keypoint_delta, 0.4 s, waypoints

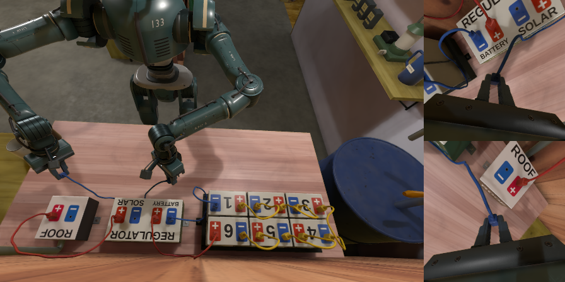R -490 672 232, -11 95 -29, -57 -30 -77, 17. L -104 663 218, 4 97 -24, -70 20 69, 17. Base. Camera 836, 5 87 49, 100 -6 0

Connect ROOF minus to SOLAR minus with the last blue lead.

R492467431548473438557487472 L440474451459466423443476453 B500500500
